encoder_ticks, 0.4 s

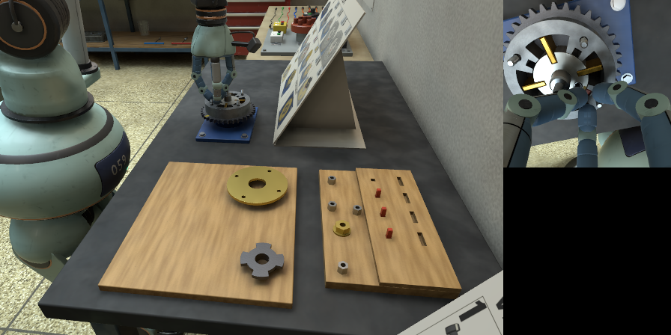R joints -20 7 138 -7 30 161, 276 104 943, -2 -3 -100, -70 -71 3, 9, tips 0 -8 145, 12 7 147, -12 7 147. Torso joints 282. Base. Camera 443 -610 1246, -11 82 -57, 99 11 -3
1815,2131,3614,1969,2390,3877,9,0,-8,145,12,7,147,-12,7,147,282,0,0,2048

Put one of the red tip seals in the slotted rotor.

1856,2092,3588,1986,2451,3794,16,0,-16,147,14,7,147,-12,7,147,282,0,0,2048
